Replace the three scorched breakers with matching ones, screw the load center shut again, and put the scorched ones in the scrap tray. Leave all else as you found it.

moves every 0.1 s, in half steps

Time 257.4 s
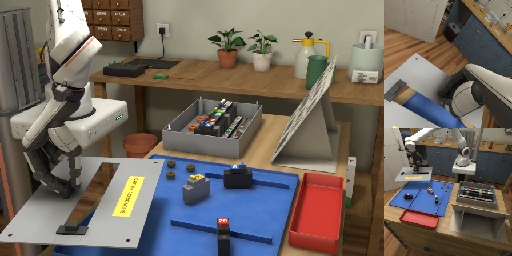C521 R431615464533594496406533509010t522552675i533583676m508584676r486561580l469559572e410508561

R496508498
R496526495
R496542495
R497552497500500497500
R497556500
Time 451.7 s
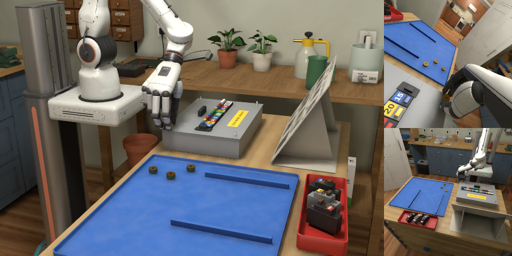C521 R480627590500600501459501409023t522543677i533587678m509588678r486557594l470555584e420492653

Rt499504498i500499499m500499499
Rt499508498i500498499m500498499r500500498l500500498
Rt500513497i500497499m500497498r500500496l501501496
R497500500500508500500t500515496i499496499m499496498r500500496
R497500497500544500500r500500496l501501496
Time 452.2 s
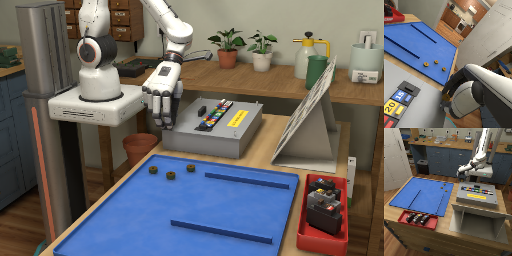C521 R480627590500600500457500410018t522545677i533584677m509585677r486557591l470556581e421492653

R497500497500584500500r500500496l501501497
R497500497500604500500r500500496l501501497
R497498497501608502500r500501496l500501497
R497498497501608502500t503513497r500501496l500501497
R497500500501608502500r500501496l500501497
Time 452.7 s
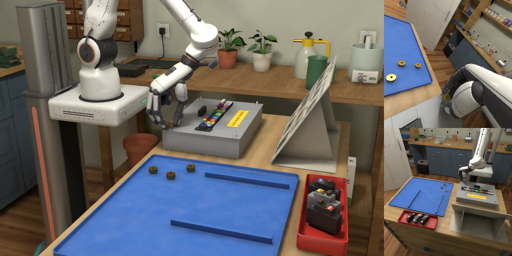C521 R480627590500600499402500478017t520546676i533584677m508585677r486558585l470558576e440498641

R497498500502606499500r499501496l500501497
R497498500502606499500
R497498500502608499500i500496499r499501497l500501498
R497498500502608499500
R497498500502606499500r500502498
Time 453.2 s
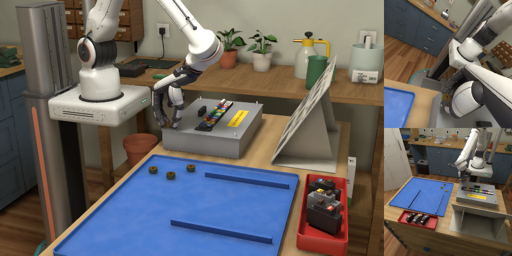C521 R480628590499600499429500570017t521547676i534584677m508585677r486559580l469559573e444504627

R497498500502598499500t502509498
R497498500500562497500t501503500i499499500m500499500r500500501
R497498503500518497500t500499500i500501500m500501500r500499501
R497498503500462497500t500498500i500501500m500501500
R498500501500416497500t501498500i500502500m500502500
